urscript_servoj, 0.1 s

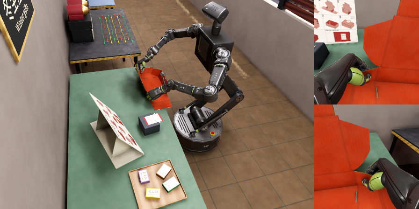R joints 50 51 -67 103 31 -45 98, 564 -169 51, 22 57 -79, 93 -38 -1, 0, tips 15 38 124, 21 52 126, 4 52 123, -13 49 123, -28 49 109. L joints 64 52 -87 105 26 -41 116, 556 141 57, 22 -61 -76, -93 -36 1, 0, tips 16 -38 124, 21 -53 125, 3 -51 125, -13 -48 122, -28 -50 109. Torso joints 380. Base. Camera 867 1430 1198, -20 -70 -68, -97 25 3
servoj([0.8746, 0.8952, -1.1746, 1.7960, 0.5435, -0.7807, 1.7154]) # right
rq_move(255) # right
set_thumb([0.015, 0.038, 0.124]) # right
set_index([0.021, 0.052, 0.126]) # right
set_middle([0.004, 0.052, 0.123]) # right
set_ring([-0.013, 0.049, 0.123]) # right
set_little([-0.028, 0.049, 0.109]) # right
servoj([1.1257, 0.8992, -1.5212, 1.8353, 0.4464, -0.7141, 2.0164]) # left
rq_move(255) # left
set_thumb([0.016, -0.038, 0.124]) # left
set_index([0.021, -0.053, 0.125]) # left
set_middle([0.003, -0.051, 0.125]) # left
set_ring([-0.013, -0.048, 0.122]) # left
set_little([-0.028, -0.050, 0.109]) # left
set_torso([0.380])
set_base([0.000, 0.000, 0.0000])

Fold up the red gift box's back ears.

servoj([0.8093, 0.8455, -1.1291, 1.8812, 0.3537, -0.9935, 1.9161]) # right
rq_move(254) # right
set_thumb([0.016, 0.047, 0.121]) # right
set_index([0.020, 0.044, 0.123]) # right
set_middle([0.004, 0.053, 0.124]) # right
set_ring([-0.012, 0.046, 0.121]) # right
servoj([1.0608, 0.8546, -1.4688, 1.9170, 0.3141, -0.9620, 2.1820]) # left
set_thumb([0.016, -0.050, 0.120]) # left
set_index([0.020, -0.047, 0.123]) # left
set_middle([0.004, -0.048, 0.124]) # left
set_ring([-0.013, -0.046, 0.121]) # left
set_little([-0.028, -0.049, 0.109]) # left
